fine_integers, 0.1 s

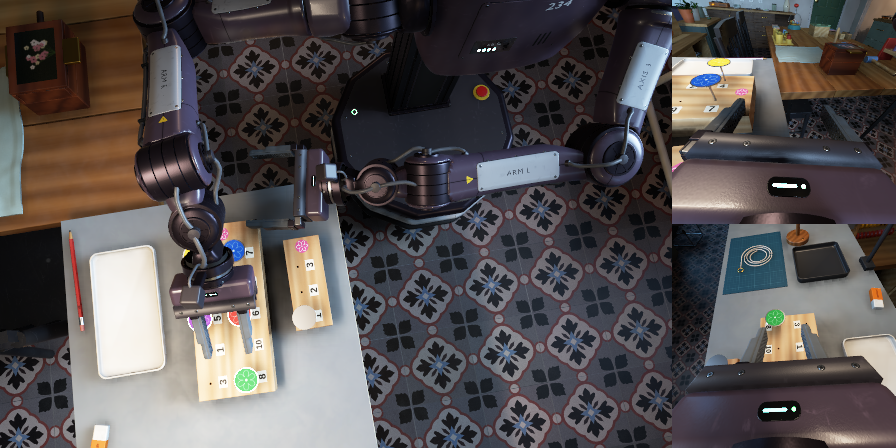R 521 -509 113, 79 -3 -61, -4 -100 -1, 49. L 274 -440 51, -17 -96 -24, -98 18 -2, 110. Camera 531 -356 943, -19 4 -98, 16 99 1
52131,-50863,11254,28066,-585,13885,4868,27358,-44021,5143,12307,-14953,9822,11000

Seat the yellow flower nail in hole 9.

47544,-52217,11428,28010,-582,13993,4868,27377,-43921,4574,12516,-14962,9568,11000
